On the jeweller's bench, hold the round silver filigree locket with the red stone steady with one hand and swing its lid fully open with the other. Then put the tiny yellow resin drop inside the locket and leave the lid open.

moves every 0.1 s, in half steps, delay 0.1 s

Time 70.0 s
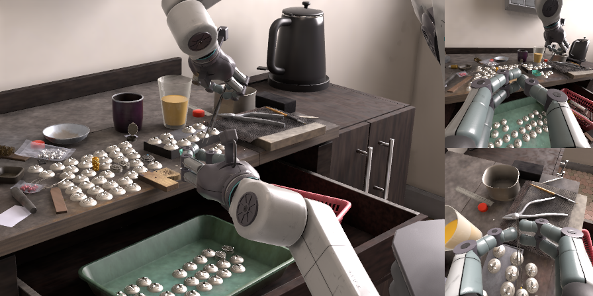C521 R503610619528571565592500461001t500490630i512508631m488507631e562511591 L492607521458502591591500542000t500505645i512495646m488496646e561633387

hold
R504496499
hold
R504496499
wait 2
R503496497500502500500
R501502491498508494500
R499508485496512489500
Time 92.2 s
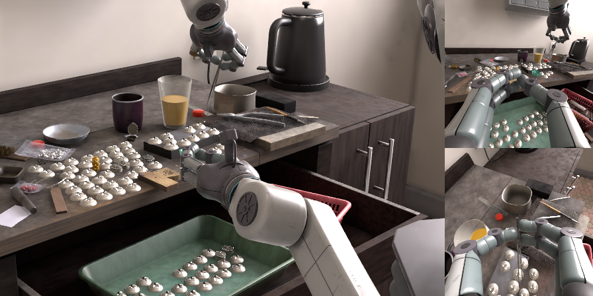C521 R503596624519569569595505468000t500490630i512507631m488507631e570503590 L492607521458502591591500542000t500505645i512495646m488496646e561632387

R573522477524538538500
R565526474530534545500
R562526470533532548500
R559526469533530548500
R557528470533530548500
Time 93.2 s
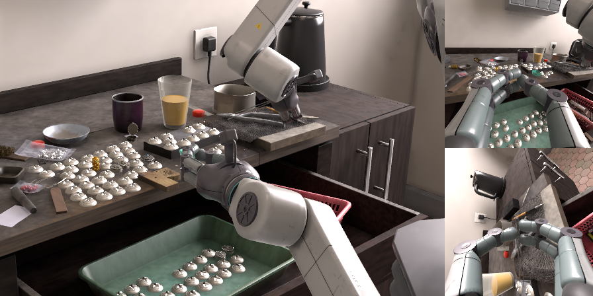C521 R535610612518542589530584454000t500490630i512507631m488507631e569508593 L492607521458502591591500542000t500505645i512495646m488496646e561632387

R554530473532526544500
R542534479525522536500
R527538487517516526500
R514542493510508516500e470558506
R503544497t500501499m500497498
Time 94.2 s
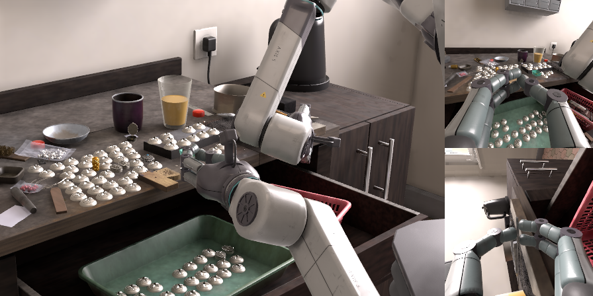C521 R544627607525528593493596473000t500489629i512507631m488507630e557533599 L492607521458502591591500542000t500505645i512495646m488496646e561632387

hold
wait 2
R499496498
hold
R499496498
hold
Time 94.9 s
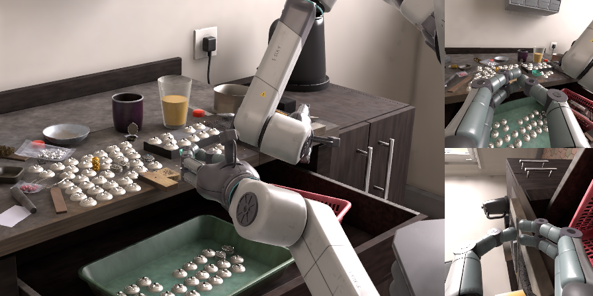C521 R544627607525528593493596473000t500489629i512507631m488507630e557533599 L492607521458502591591500542000t500505645i512495646m488496646e561632387

hold
R502500499
R504506499i500498498m500499499
R504506499500502500500
R502504499
hold
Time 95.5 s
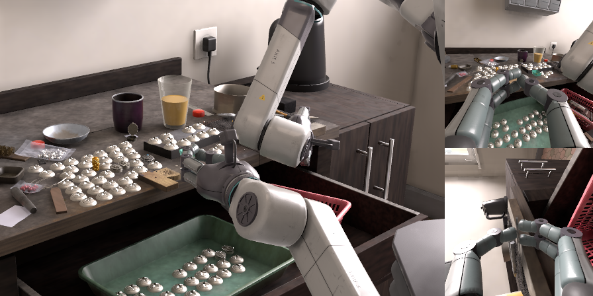C521 R544629607525528593493596473000t500489629i512507631m488507630e556534599 L492607521458502591591500542000t500505645i512495646m488496646e561632387

hold
hold
Rt500501500i500499500m500499500
Rt500500501i500500501m500499500
Rt500499500i500501500m500501500
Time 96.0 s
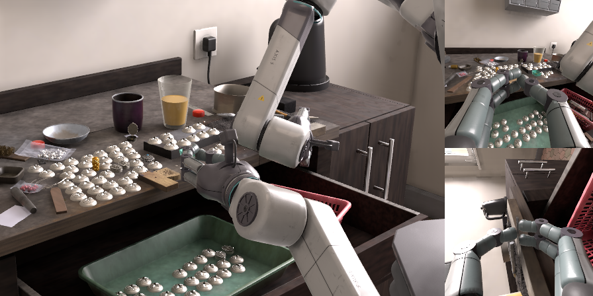C521 R544629607525528593493596473001t500489630i512507631m488507630e556534599 L492607521458502591591500542000t500505645i512495646m488496646e561632387

Rt500498500i500502500m500502500
Rt500497499i500503499m500503499
Rt500497499i500503499m500503499
Rt500495499i500507499m500507500
Rt500497500i500506500
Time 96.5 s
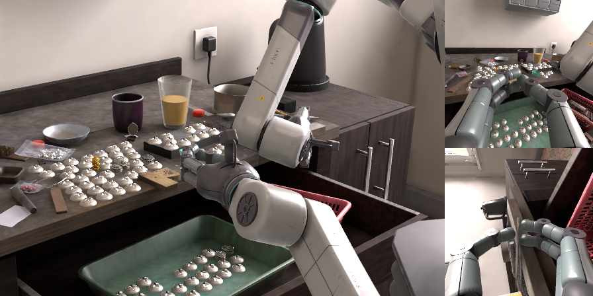C521 R544629607525528593493596473007t500486629i512510630m488510629e556534599 L492607521458502591591500542000t500505645i512495646m488496646e561632387

Rm500505501
hold
hold
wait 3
R500496494
R500494487
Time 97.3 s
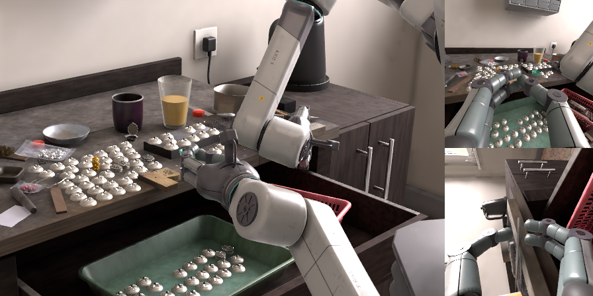C521 R544629607525528593493596473015t500483629i512516631m488515630e556534599 L492607521458502591591500542000t500505645i512495646m488496646e561632387

R497490480
R496488476498498501500
R495484474490498501500
R497478472480498505500
R494472477471498508500e547450507
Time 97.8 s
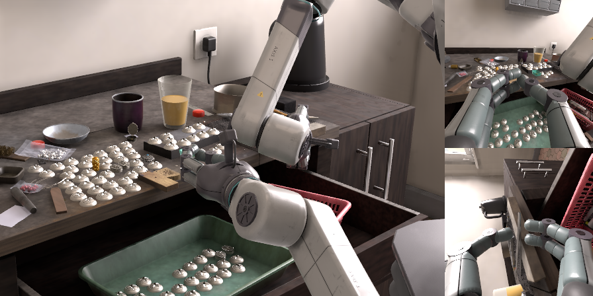C521 R543627602524533591492595468015t500483629i512516631m488515630e555534598 L492607521458502591591500542000t500505645i512495646m488496646e561632387

R490472484463496510500e554426498
R484470491459498510500e562406489
R482472496455500511500e567404479
R478472503455500511500e576412476
R477470506453500512500e593432483
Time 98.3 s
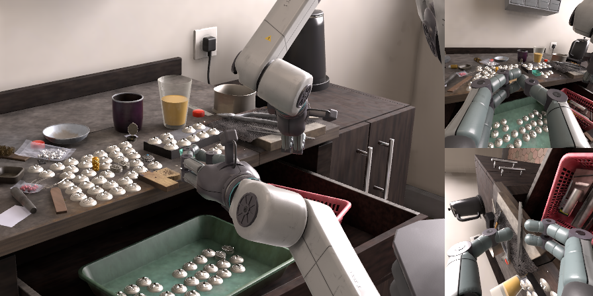C521 R539622599518564575485577438015t500483629i512516631m488516630e570515597 L492607520458502591591500542000t500505645i512495646m488496646e561632387

R477478508451502510500e599460492
R473482513449502511500
R469490521449500513500
R465498527449500513500
R466504531451500512500
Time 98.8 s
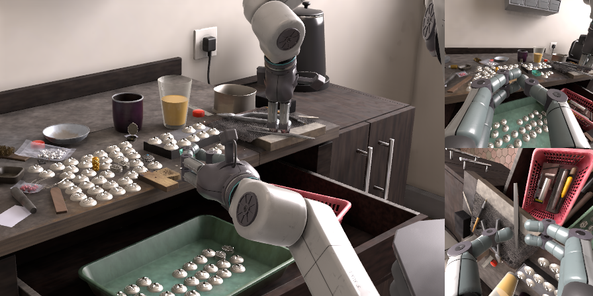C521 R531618602510591541479542412015t500483629i512516631m488516630e594504594 L492607521458502591591500542000t500505645i512495646m488496646e561632387

R465506535451500512500
R471510531456498513500
R475514525463498510500
R484514514477500506500
R492512507486500503500
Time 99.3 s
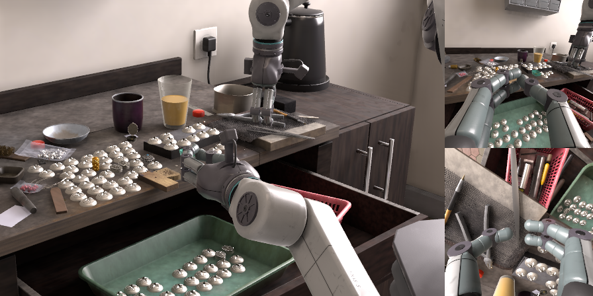C521 R523622609501600504477504403015t500483629i512516631m488516630e604515600 L492607521458502591591500542000t500505645i512495646m488496646e561632387

R498508501
R502502499
hold
hold
R502506499
R502514499501500502500
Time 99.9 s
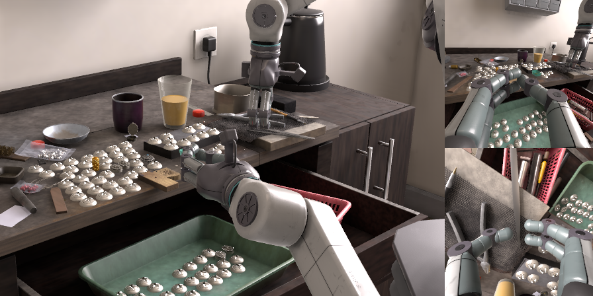C521 R522624609500600500477500403015t500483629i512516631m488516630e604518601 L492607521458502591591500542000t500505645i512495646m488496646e561632387

R502514499
R501508497
hold
hold
hold
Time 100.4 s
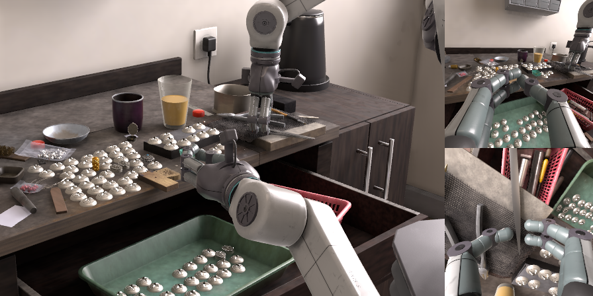C521 R522627609500600500477500403015t500483629i512516631m488516630e603519602 L492607521458502591591500542000t500505645i512495646m488496646e561632387

Rt500506500i500495500m500495500
R502496499
Ri500495500
Rt500504500i500495500m500495500
Ri500495500m500495500
Rt500498500i500499500m500495500
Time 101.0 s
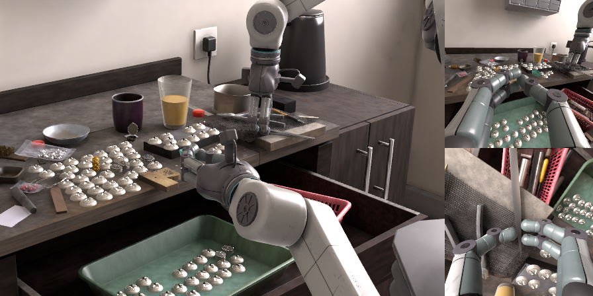C521 R522627610500600500477500403004t500489629i512511631m488511630e603519602 L492607521458502591591500542000t500505645i512495646m488496646e561632387

Rt500500499i500499499m500500499
Rt500501498i500499498m500500498
Rt500504498i500497498m500499499
Ri500497499
hold
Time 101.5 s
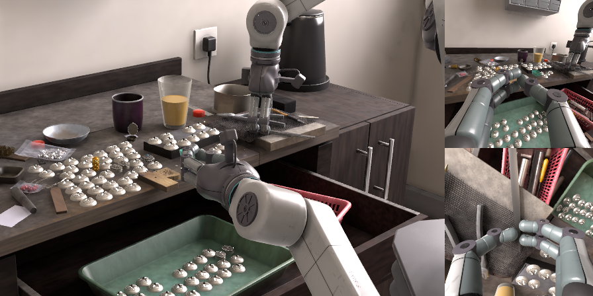C521 R522627610500600500477500403001t500490628i512508630m488508629e603519602 L492607521458502591591500542000t500505645i512495646m488496646e561632387

hold
hold
Rm500498499
hold
hold
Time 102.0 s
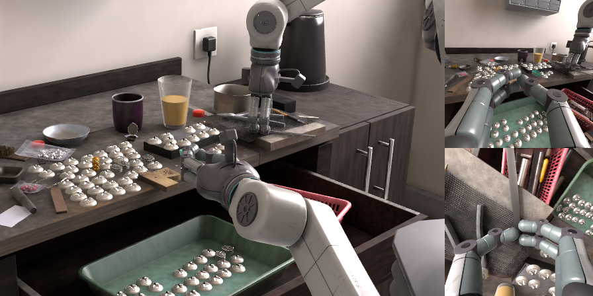C521 R522627610500600500477500403000t500491629i512508630m488507630e603519602 L492607521458502591591500542000t500505645i512495646m488496646e561632387

R502492499
R502486499
R504476499500498500500
R504472499500494500500
R508468504500482500500
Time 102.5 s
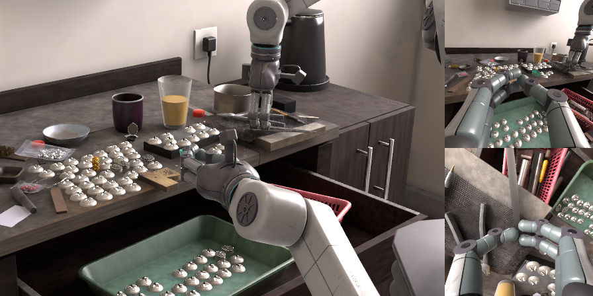C521 R522625610500600500477500403000t500491629i512508630m488507630e603518602 L492607521458502591591500542000t500505645i512495646m488496646e561632387

R513470508499468498500
R520476514499452498500
R523484518500438500500
R524488519500432500500
R526490521500428500500
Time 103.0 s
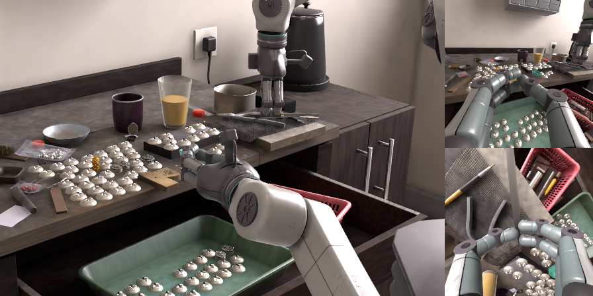C521 R526619613500600500516500401000t500491629i512508630m488507630e608516600 L492607521458502591591500542000t500505645i512495646m488496646e561632387

R526492521500428500500
R527492523500426500500
R526492521500426500500e523514500
R528494520500428500500e523516500
R529496522500426500500
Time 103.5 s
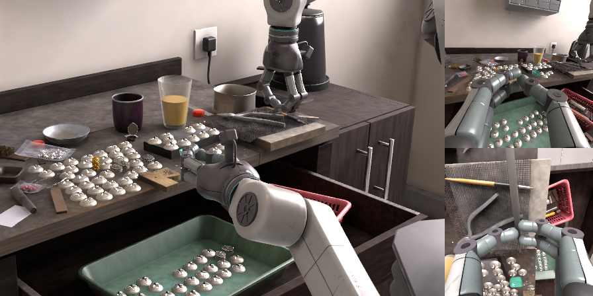C521 R532618619500600500572500431000t500491629i512508630m488507630e614517599 L492607521458502591591500542000t500505645i512495646m488496646e561632387

R529496524500428500500
R527498523500428500500
R529500522500426500500
R529502522500426500500
R529502524501428502500
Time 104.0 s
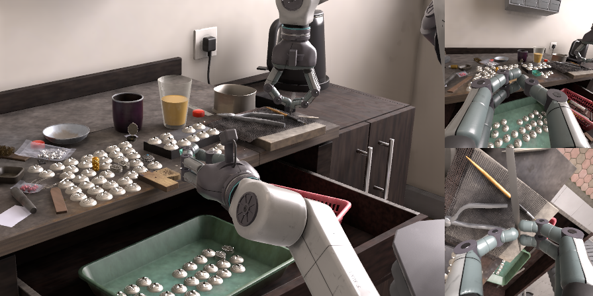C521 R539619625500600499599499488000t500491629i512508630m488507630e620520598 L492607521458502591591500542000t500505645i512495646m488496646e561633387

R527502523501428502500
R527502523500430500500
R525506519502438499500e512518504
R520510514503450501500
R511516507500466500500
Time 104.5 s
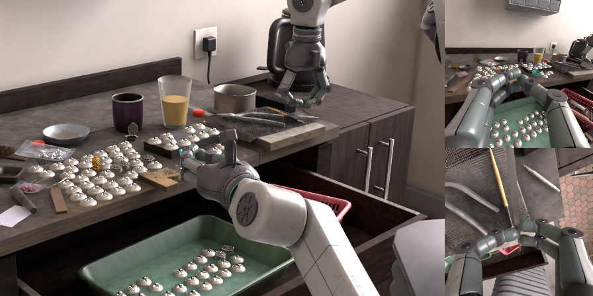C521 R546621631500600500589500546000t500491629i512508630m488507630e624522597 L492607521458502591591500542000t500505645i512495646m488496646e561632387

R507522502500478500500
R501520497500488500500
R501516497500492500500
R501508497
hold
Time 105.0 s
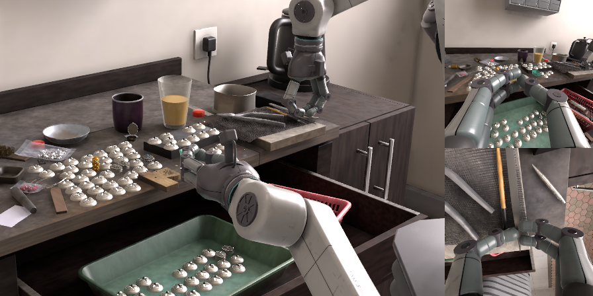C521 R546626632500600499580500559000t500491629i512508630m488507630e624525599 L492607521458502591591500542000t500505645i512495646m488496646e561632387

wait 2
R502496499
R502500499
R502502499
hold
R501498497
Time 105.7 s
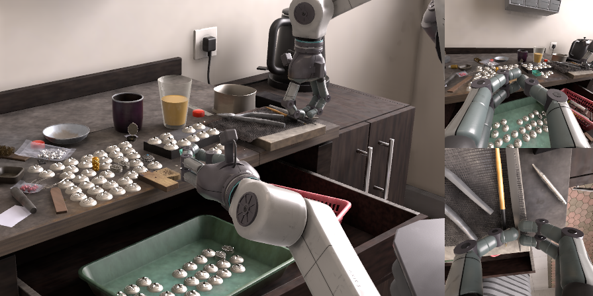C521 R547627632500600499581500559000t500491629i512508630m488507630e624525599 L492607521458502591591500542000t500505645i512495646m488496646e561632387

hold
hold
Rt500502500
Rt500501500i500499500m500499500
Rt500499500i500501500m500501500
hold
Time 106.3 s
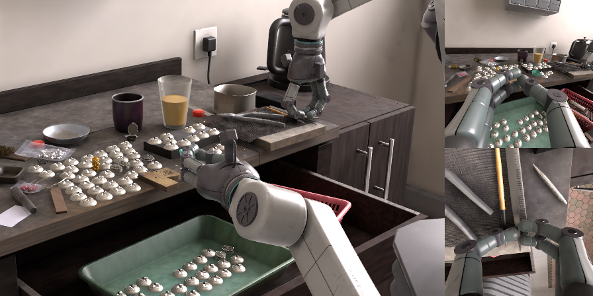C521 R546627632500600500581500559000t500491629i512507630m488507630e624525599 L492607521458502591591500542000t500505645i512495646m488496646e561632387

Rt500498500i500502500m500502500
Rt500497500i500503500m500503500
Rt500495500i500505500m500505500
Rt500495500i500506500m500506500
hold
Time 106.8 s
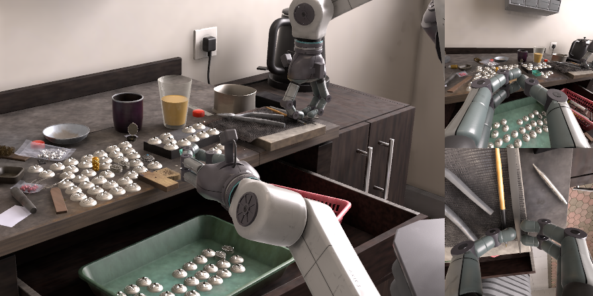C521 R546627632500600500581500559008t500487629i512511630m488511630e624525599 L492607521458502591591500542000t500505645i512495646m488496646e561632387

Rm500503501
hold
hold
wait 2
R502490499
R501482497
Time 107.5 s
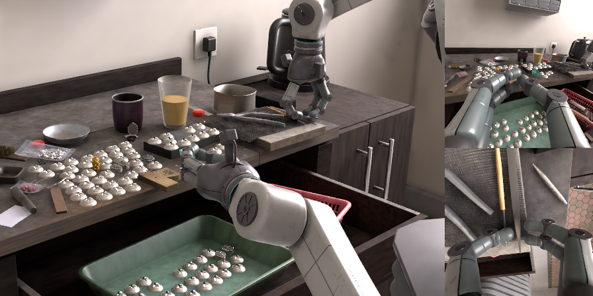C521 R546627632500600500581500559014t500484629i512515630m488515631e624525599 L492607521458502591591500542000t500505645i512495646m488496646e561632387

R502474495503500501500
R502466493503500503500
R499454484511500507500
R492442471518500511500
R489428455530498515500e541460459
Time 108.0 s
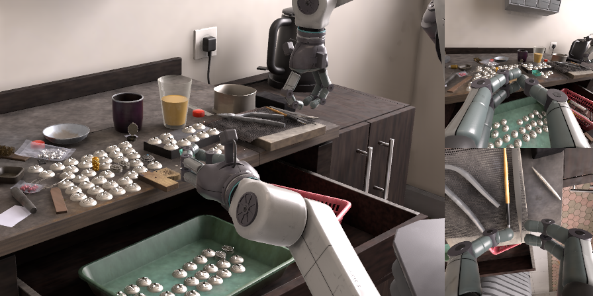C521 R546619630497600505581500559014t500484629i512515630m488515631e627522596 L492607521458502591591500542000t500505645i512495646m488496646e561632387

R486420446536500519500e546456450
R484416440539500522500e544454445
R484420442537500523500e543472454
R488434451532500519500e540500469
R491448463526500514500e535520486
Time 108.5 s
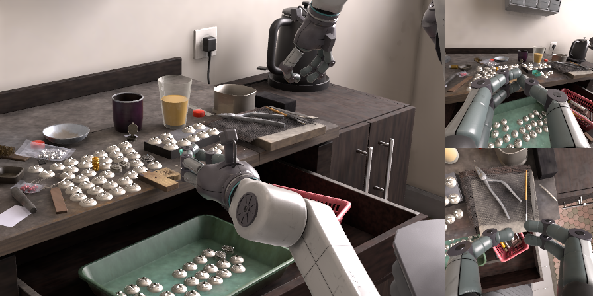C521 R541600617480591536581495559014t500484629i512515630m488515631e638511584 L492607520458502591591500542000t500505645i512495646m488496646e561632387

R495470480515500507500e518518498
hold
hold
hold
Rt500498500i500502500m500503500
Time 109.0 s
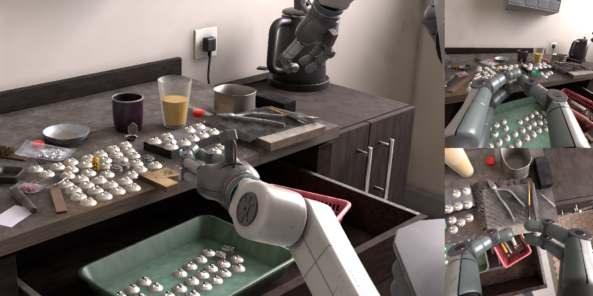C521 R540595614476587544581493558014t500484629i512515630m488515631e643514581 L492607521458502591591500542000t500505645i512495646m488496646e561632387

Rt500492501i500508500m500508500 Lt500503500i500496500m500496500
Rt500487502i500513501m500514500 Lt500513501i500487501m500487501
Rt500487502i500512500 Lt500519500i500482500m500483500
Rt500492501i500508500 Lt500517500i500484500m500483500
Lm500489500
hold
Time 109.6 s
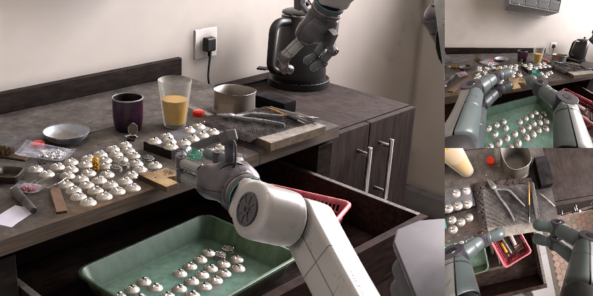C521 R540595614476587544581493558040t500471631i512528631m488528631e643514581 L492607521458502591591500542024t500521646i512480646m488482646e561632387

Rt500500499
hold
hold
hold
hold
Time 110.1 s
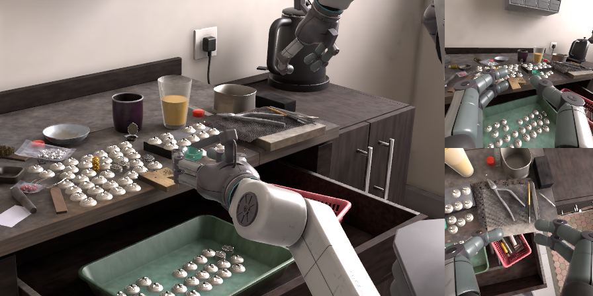C521 R540595614476587544581493558042t500470630i512529631m488529631e643514581 L492607521458502591591500542033t500526645i512476646m488476646e561632387

hold
hold
hold
hold
hold
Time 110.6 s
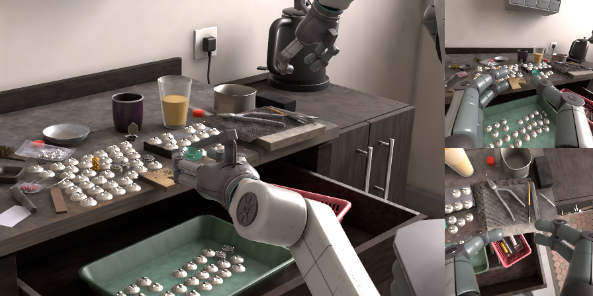C521 R540595614476587544581493558042t500470630i512529631m488529631e643514581 L492607521458502591591500542033t500526645i512476646m488476646e561632387

done
